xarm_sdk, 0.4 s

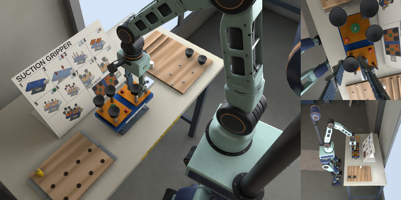R 401 -23 988, 0 0 -100, 99 -15 0, 40. Base. Camera 43 483 1794, 29 -50 -82, -86 -51 0
arm.set_servo_cartesian([401.1, -22.7, 987.7, -179.9, 0.1, 81.7])
arm.set_gripper_position(245)
base.move(0.0, 0.0, 0.0)

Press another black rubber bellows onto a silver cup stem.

arm.set_servo_cartesian([402.7, -23.5, 983.3, -179.9, 0.1, 81.7])
arm.set_gripper_position(185)
base.move(-0.2, 0.1, 0.0)
